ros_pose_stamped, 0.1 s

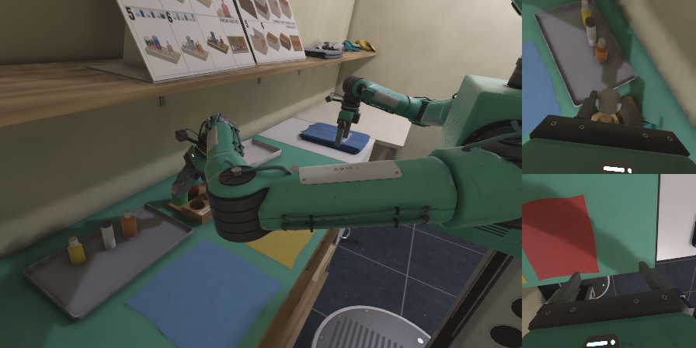R 446 -367 163, 0 0 -100, 0 -100 0, 110. L 739 247 106, 34 46 -82, 80 -59 0, 45. Base. Camera 237 743 546, 39 -79 -48, -86 -49 10
right_pose: {position: {x: 0.4463, y: -0.3672, z: 0.1627}, orientation: {x: -1.000, y: 0.000, z: 0.001, w: 0.001}}
right_gripper: {position: 0.1100}
left_pose: {position: {x: 0.7388, y: 0.2467, z: 0.1056}, orientation: {x: -0.852, y: -0.429, z: -0.269, w: 0.136}}
left_gripper: {position: 0.0450}
base: {forward: 0.0000, left: 0.0000, turn_left: 0.000}

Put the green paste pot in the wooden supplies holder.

right_pose: {position: {x: 0.4464, y: -0.3672, z: 0.1626}, orientation: {x: -1.000, y: 0.000, z: 0.001, w: 0.000}}
left_pose: {position: {x: 0.7253, y: 0.2249, z: 0.1027}, orientation: {x: -0.832, y: -0.466, z: -0.262, w: 0.148}}
left_gripper: {position: 0.0391}
base: {forward: 0.0000, left: -0.0001, turn_left: 0.000}
